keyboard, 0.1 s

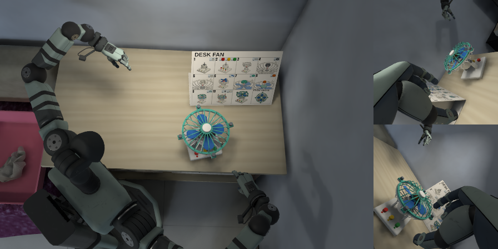R 256 1271 275, -16 92 35, -36 -38 85, 35, tips 13 6 105, 13 72 106, 6 37 62, -8 34 55. L -202 1267 752, 36 92 -16, -84 39 38, 35, tips 13 -6 104, 12 -72 106, 5 -36 62, -8 -34 55. Base. Camera 1580, 5 93 37, 100 -5 0

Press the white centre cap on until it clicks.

esc
